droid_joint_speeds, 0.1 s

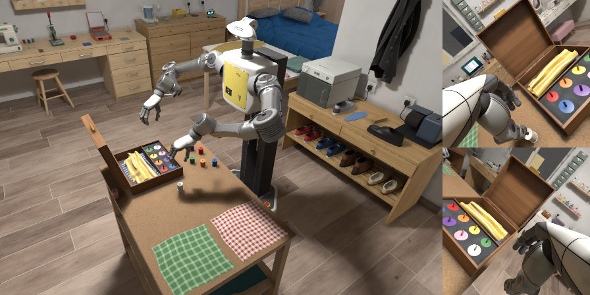R joints 30 64 -45 139 27 -73 61, 544 -223 168, 13 4 -99, 96 25 14, 59, tips 12 13 134, 25 88 135, 6 88 135, -11 89 131. L joints 77 69 -101 134 22 -59 97, 572 178 162, 9 -2 -100, -97 21 -9, 38, tips 14 -24 134, 25 -78 135, 7 -78 135, -12 -79 132. Torso joints 723. Base. Camera 1041 1199 1054, -46 -66 -59, -83 56 2

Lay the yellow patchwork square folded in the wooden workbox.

[0.00, 0.00, 0.00, 0.00, 0.00, 0.00, 0.00, 0.42, 0.000, 0.000, 0.000, 0.000, 0.000, 0.000, 0.000, 0.000, 0.000, 0.000, 0.000, 0.000, 0.15, -0.33, 0.04, -0.25, 0.35, -0.14, -0.03, 0.61, 0.000, 0.000, 0.000, 0.000, 0.000, 0.000, 0.000, 0.000, 0.000, 0.000, 0.000, 0.000, 0.000, 0.000, 0.000, 0.00]
